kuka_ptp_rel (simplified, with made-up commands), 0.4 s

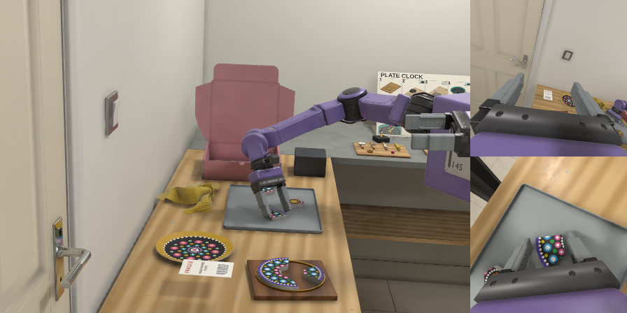R joints 113 98 48 87 92 97 -141, 359 -498 31, -4 57 -82, 100 7 0, 68. L joints 142 78 58 130 59 20 46, 528 159 440, 78 -62 -7, -61 -78 12, 94. Torso joints 726. Camera 1474 1046 742, -51 -81 -28, -85 52 4

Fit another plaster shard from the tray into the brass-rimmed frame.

R: PTP_REL {A1 -0.02, A2 -0.31, A3 -0.34, A4 -0.36, A5 0.53, A6 -0.11, A7 -0.21}
L: PTP_REL {A1 -0.06, A2 -0.11, A3 0.02, A4 -0.07, A5 -0.10, A6 -0.03, A7 0.13}
